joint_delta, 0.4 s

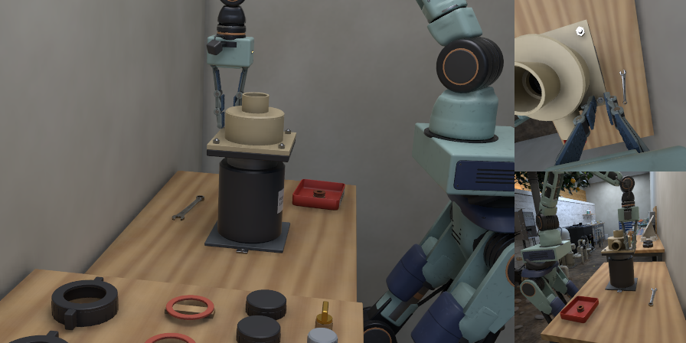R joints 39 32 31 98 -19 56 -81, 515 -135 249, 0 0 -100, 99 -17 0, 20. Torso joints 353. Camera 507 1360 571, -4 -96 -28, -100 3 4

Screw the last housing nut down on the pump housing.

R581533619502414521069500
